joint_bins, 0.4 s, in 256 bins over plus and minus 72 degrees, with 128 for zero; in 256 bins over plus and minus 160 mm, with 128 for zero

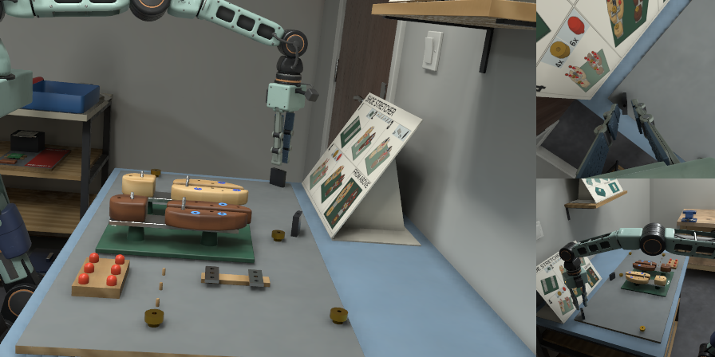R joints -14 76 -13 31 13 73 41, 725 124 892, 1 -1 -100, -56 -83 0, 28. Torso joints 413. Base. Camera 541 -1417 1229, 10 96 -25, 99 -7 10

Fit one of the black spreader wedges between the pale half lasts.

128 129 128 127 128 128 128 51 128 128 128 128
